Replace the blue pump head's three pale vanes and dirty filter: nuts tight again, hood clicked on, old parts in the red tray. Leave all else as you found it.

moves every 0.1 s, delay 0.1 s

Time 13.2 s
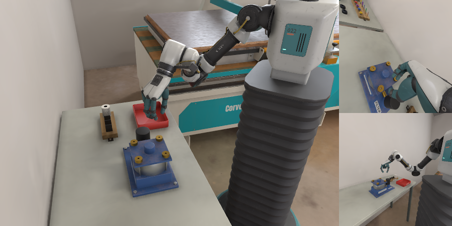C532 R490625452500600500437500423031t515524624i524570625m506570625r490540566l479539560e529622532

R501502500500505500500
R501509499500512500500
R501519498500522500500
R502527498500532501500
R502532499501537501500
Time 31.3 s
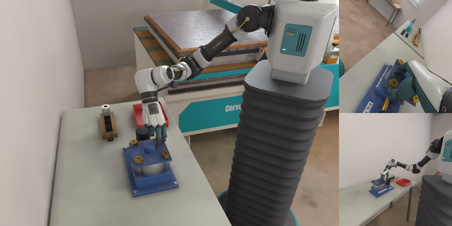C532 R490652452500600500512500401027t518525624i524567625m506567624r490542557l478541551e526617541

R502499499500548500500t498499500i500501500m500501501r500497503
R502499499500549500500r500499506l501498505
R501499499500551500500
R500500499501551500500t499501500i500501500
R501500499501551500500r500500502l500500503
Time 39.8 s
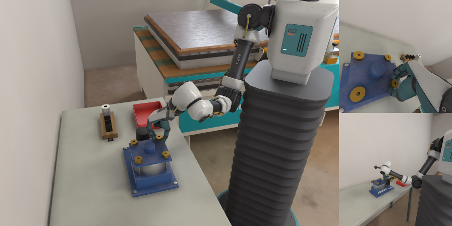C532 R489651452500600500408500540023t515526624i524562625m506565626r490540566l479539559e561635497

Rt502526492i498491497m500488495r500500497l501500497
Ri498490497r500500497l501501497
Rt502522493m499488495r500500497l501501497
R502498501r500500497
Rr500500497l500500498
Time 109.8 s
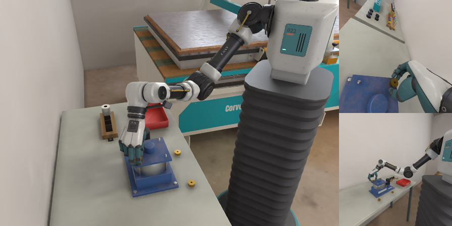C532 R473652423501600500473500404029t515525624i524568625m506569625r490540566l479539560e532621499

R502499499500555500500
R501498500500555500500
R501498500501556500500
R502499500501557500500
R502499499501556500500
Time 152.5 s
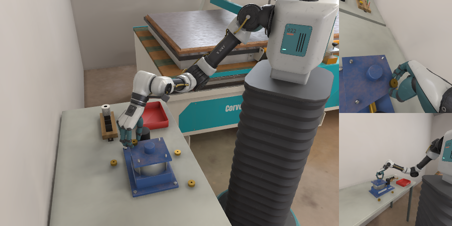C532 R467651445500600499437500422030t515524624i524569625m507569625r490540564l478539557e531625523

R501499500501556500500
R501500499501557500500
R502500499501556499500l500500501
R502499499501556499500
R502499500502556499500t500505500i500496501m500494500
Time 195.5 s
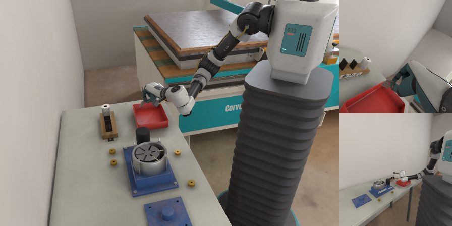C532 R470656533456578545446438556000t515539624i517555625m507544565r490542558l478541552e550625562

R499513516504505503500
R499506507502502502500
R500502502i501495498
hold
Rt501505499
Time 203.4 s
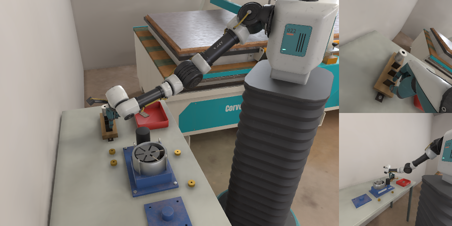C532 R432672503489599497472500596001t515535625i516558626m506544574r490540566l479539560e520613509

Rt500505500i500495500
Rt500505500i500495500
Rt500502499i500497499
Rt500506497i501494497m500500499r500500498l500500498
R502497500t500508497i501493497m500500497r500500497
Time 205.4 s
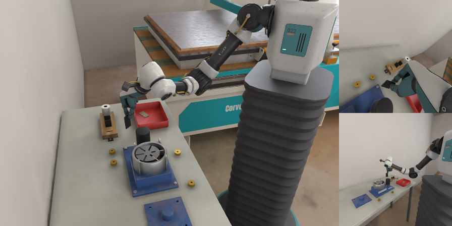C532 R460641473492599491422499562000t515537625i517551625m506545565r490542558l478541552e532625518

R541495457500479500500
R537500461500480500500
R532504466500482500500
R524505475500487500500
R516504484500492500500t503509497i500498498r500501500
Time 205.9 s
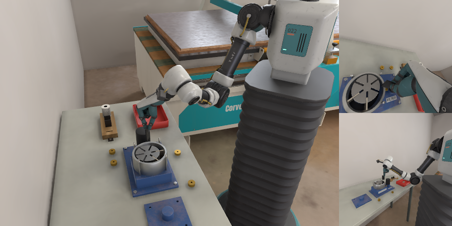C532 R480641452496599490405499530000t515537625i517551625m506545565r490542558l478541552e549633504

R508502493500496500500
R504500497
hold
hold
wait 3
R501501500499505503500
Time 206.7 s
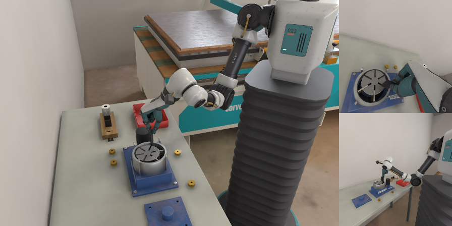C532 R483642449496599490403499525000t516537624i517551625m506545565r490542558l478541552e554634501

R501504500499509505500
R502506500499507504500
R502505500
R501506501
R501505501
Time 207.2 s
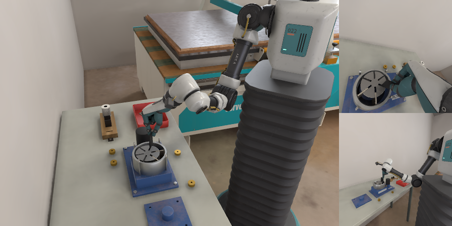C532 R483644449490599489406495534000t516537624i517551625m506545565r490542558l478541552e558635500

hold
hold
hold
R501506500
R501513500
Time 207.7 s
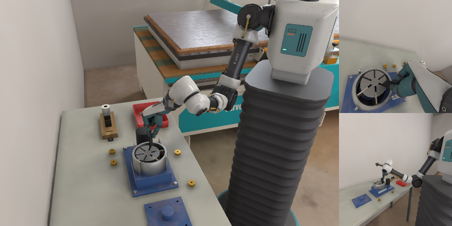C532 R483646449490599489406495534000t516537624i517551625m506545565r490542558l478541552e558636501

R501517500
R502517500
R502517500
R501514500
R501508500
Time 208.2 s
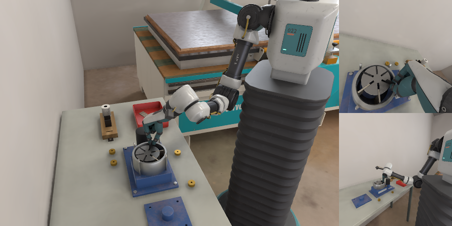C532 R483655449490599489406494534000t516537624i517551625m506545565r490542558l478541552e560637503

R501501500500500500500
hold
hold
hold
hold
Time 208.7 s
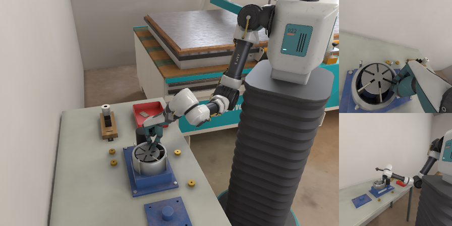C532 R482658449490599489406495534000t516537624i517551625m506545565r490542558l478541552e561637504

hold
R501498499
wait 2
Rt501507498i500499499
R501499500500501500500t500502499i500499500
R501498500t500499500i500501500
R501496499t501497500i500503501
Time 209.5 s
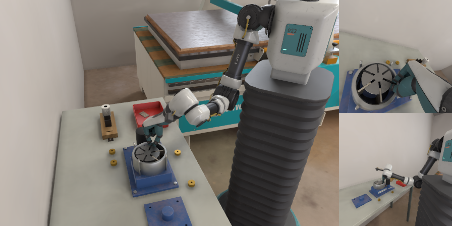C532 R482658449490599489406495534000t515536624i517551626m506545565r490542558l478541552e561637504

R501490500t500495500i499505501
R501485500t500491500i498514500m500499504r500498503l500498502
R501483500t501492500i499512499m500499507r500499505l501498503
R501485500t500499500i499506499m500498505l500499505
R501490500t500505500m500499504r500500504
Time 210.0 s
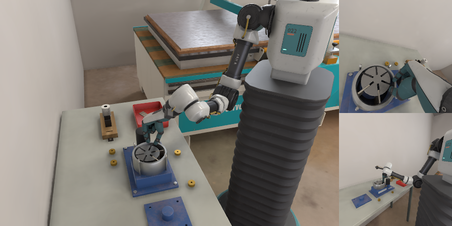C532 R482653449490599489406495535010t515527624i516561626m506544569r490541560l478539554e560637502

Ri500499500m500500502r500500502l500500503
Rm500500502r500500502
Ri500499500m500501502r500500502
R502498500500499500500i500499500r500499502l501500501
R502497500501494500500t500502500i500498500r500499500l501500500
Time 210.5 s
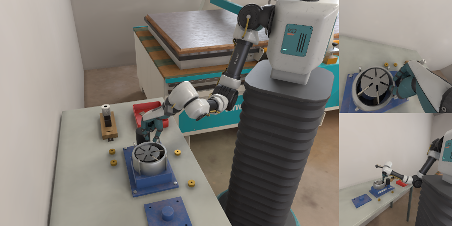C532 R482651449491599489406495534006t515532625i515562626m506543574r490541566l478539559e559636502

R501495500501487500500t500501500r500500501l500500501
R502494499501477499500t500502499i500498499r500500499l500501500
R503492497501470499500t500501500i500499500r500500501l500500501
R505493496502465499500
R507495494502462499500
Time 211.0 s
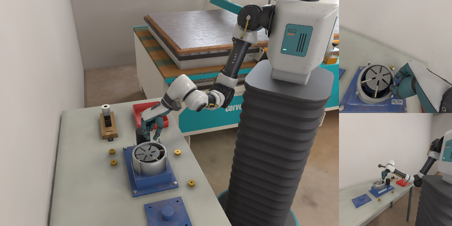C532 R483648448496599489400495497003t515534624i516560625m506544574r490540566l478539560e556637509

R508497493502461500500
R508498492502461500500
R508499492502461500500
R507500492502462501500
R507502493502461501500
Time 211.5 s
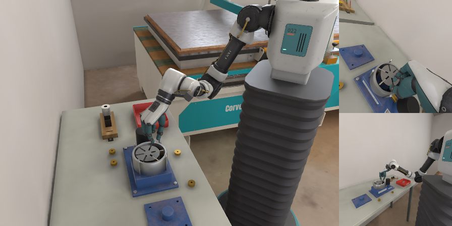C532 R487648445502600494428497431002t515534625i516560626m506544574r490540567l478539560e545634525

R508503493502461501500
R507503493501461501500
R507503493501462501500
R506503493501464502500
R506503494501467502500
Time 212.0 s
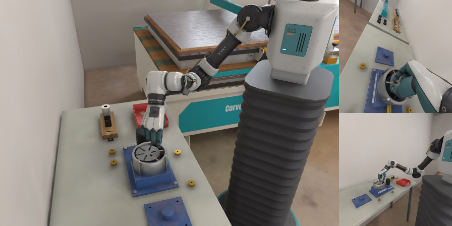C532 R491651441502600500498500400002t515534625i516560626m506544574r490540567l478539560e532626528

R505502496500473501500
R504502497500481501500
R502504499500490501500
R502507500
R502509501
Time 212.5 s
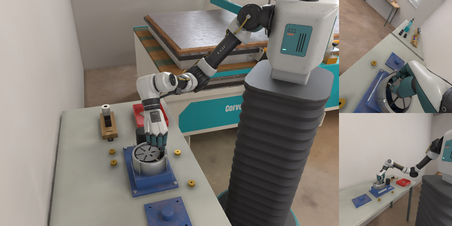C532 R492654440500600500528500404002t515534625i516560626m506544574r490540567l478539560e530624523

R501509500
R501508499
R501507500
R501504500
hold
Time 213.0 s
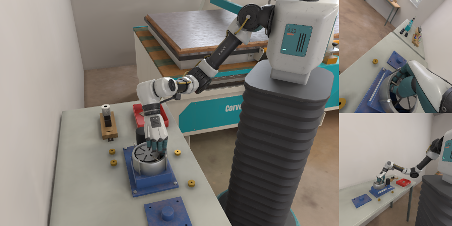C532 R492658440500600500528500404002t515534625i516560626m506544574r490540567l478539560e532625522

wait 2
Rt500505500i501495500
R501498500500501500500
Rt500505500i501494500
Rt499505500i500494500
Rt500503499i500497499r500500499l500500499
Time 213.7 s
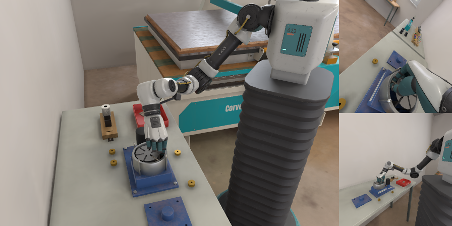C532 R492658440500600500527500404000t515538625i516555626m506544574r490540567l478539560e532626522

Rt500507497i501493497m500500498r500500497l501500498
R501498500i501495497m500500497l501500497
R501491500m500500497r500500497
R502481500m500500497r500500497l501500497
R502474500t501507498m500500497r500500497
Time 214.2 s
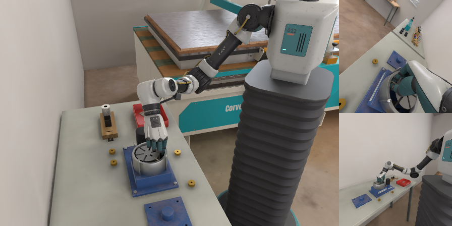C532 R492657440500600500527500404000t515539624i516554625m506544571r490540563l479539557e532625523

R502472500
R501472500t501505499m500500497r500501498l500501498
R501474501500501500500t501503499i501496499l500501499
R501479505498508500500m500500499
R499485510497517500500m500500501
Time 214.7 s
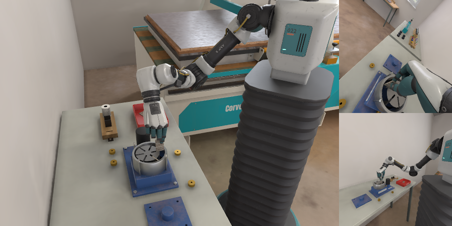C532 R492644440500600500526500403000t515539624i516555625m506544567r490541560l479540554e527621524

R499487517495527500500r500501500
R499486523493534500500
R500488525493534501500
R500491525493532501500
R499495524494530502500t500504499i500495499
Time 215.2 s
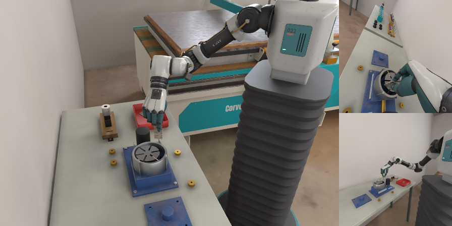C532 R490637450497600491477490403000t515539624i517555626m506544568r490541560l479540554e524612550

R499499524495528503500t501505498i501494498m500500499
R499501525495528503500t501506498i501493497r499500499l500501499
R499502527495529503500t501507498i501493497m500500498
R498504529495532504500r500501498l500501499
R497505530496532505500m500500498l500500499
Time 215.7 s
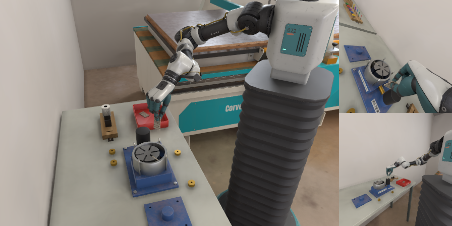C532 R489636464485598485432479430000t515539624i517554625m506544567r490541559l479541553e521592569

R498506531497532506500
R498507532498531506500
R498509532498531505500
R497510532500529505500
R497510531501527505500
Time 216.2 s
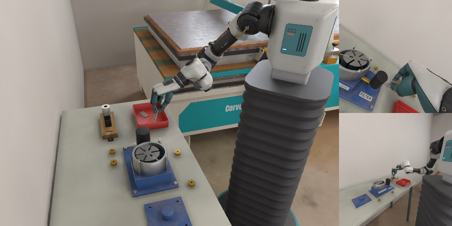C532 R487640482468594492408467480000t515539624i516554625m506544565r490542558l478541553e547621566

R496510533501527505500
R496511536501528505500
R495514542502530505500
R494516549503532506500
R493517553503531505500
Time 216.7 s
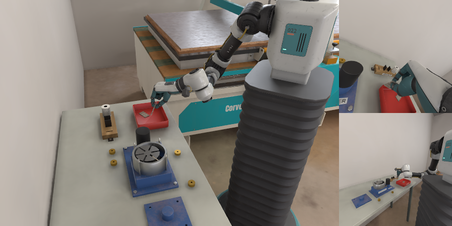C532 R484646503460591512413458527000t515539624i516554625m506544565r490542558l478541553e556628562

R493518555503528504500
R493519556503524503500
R493519556503520503500
R493517553503515502500
R494515546503511501500
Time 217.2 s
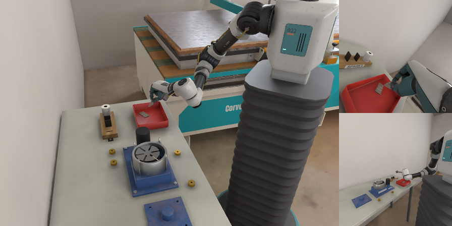C532 R479657537463586536440449562000t515539624i516554625m506544565r490542558l478541553e547613575

R496511533502507500500
R498507521501504500500
R499503510i501495498
R500501504500501500500t501504499i500497499m500500501
Rr500499501l501500501
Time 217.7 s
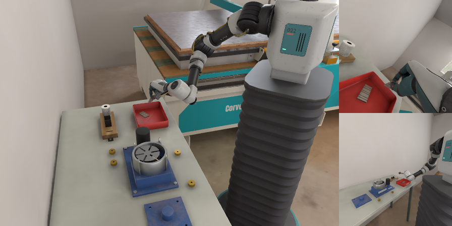C532 R477661551466585541446447566000t515539624i516554625m506544565r490542558l478541553e543605580

Ri501496499m500500502r500499502
Ri501495499l500500502
hold
hold
hold
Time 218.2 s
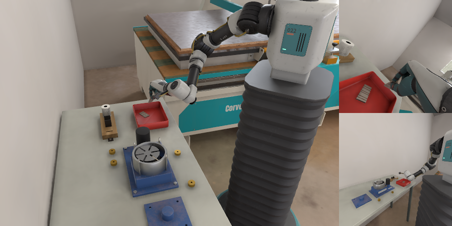C532 R477662551466585541447447566000t515539624i517555626m506544567r490541560l478541554e543605580

hold
hold
R500499497
hold
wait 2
R500506500
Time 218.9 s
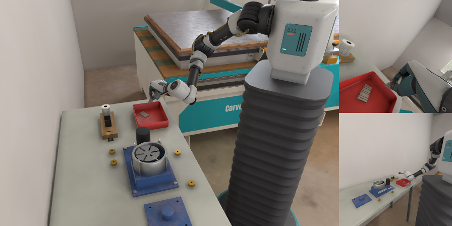C532 R477662551466585541447447566000t515539624i517555626m506544567r490541560l478541555e543606580

R500513500
R500518500
R500518499
R501517499
R501514499
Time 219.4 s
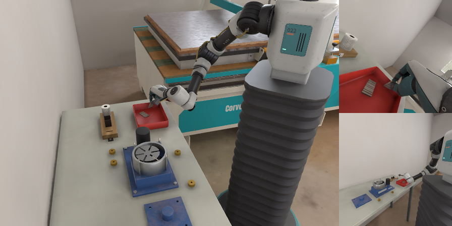C532 R477671551467585541447447566000t515539624i517555626m506544567r490541560l478541555e551615576

R500507498
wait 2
R501499499
Rt501503499i500497499m500500501
Rt500501500i500499500
Rt500499500i500501500m500500499
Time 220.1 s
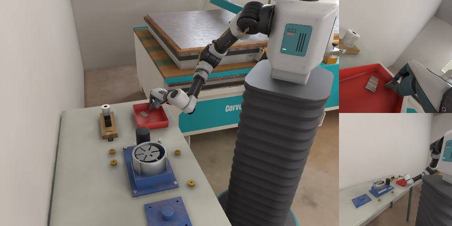C532 R477673551466585541447447566000t515539624i516555626m506544567r490541560l478541555e552617574

Rt500497500i500503500m500500499
Rt500495500i500505500
Rt500491500i499509500m500499503r500500502l500500502
Rt500493500m500498504r500500503
Rm500499504r500500503
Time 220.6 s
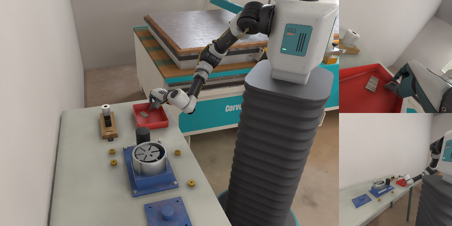C532 R477673551466585541447447566004t515533624i516560626m506544568r490541560l478541555e552617574

Rl500500502
Rm500500502r500500502
R501498498m500500502
R504498494r500499502l501498502
R507498490i500499499m500501502r500499502
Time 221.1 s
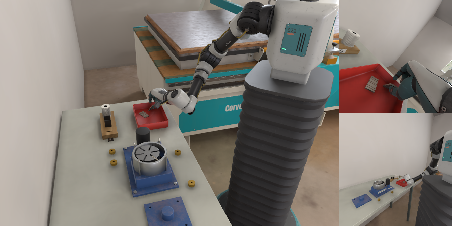C532 R477673551466585541447447566010t515529624i515565626m507542572r490541564l478541558e552617574

R508498489l501499501
R508499490
hold
R501499497
hold
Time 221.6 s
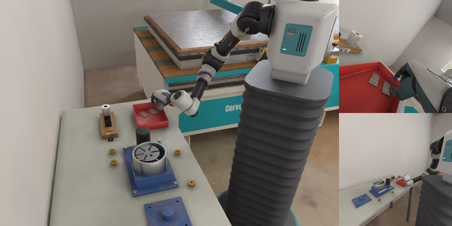C532 R480673547466585541447447566010t515529624i516564625m507543574r490540566l479539560e556621572

hold
R501492499
R500485498
R494485494498502499500
R487487490495503498500
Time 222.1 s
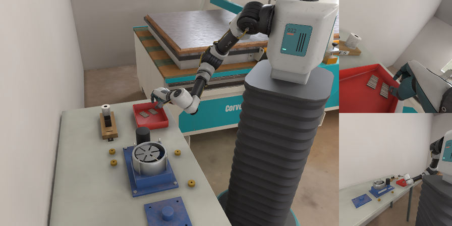C532 R480670547467585541447447566010t515529624i516564625m507543574r490540566l479539560e554619573

R477488484492504498500
R469488479490506498500t500504500i500497500
R461489474488508498500t500503499i500498499m500500499
R456489470486508498500t500507498i500495498m500500497r500500497l500500498
R454490469485508498500t500501500i500501500m499500500r499500500l499500500
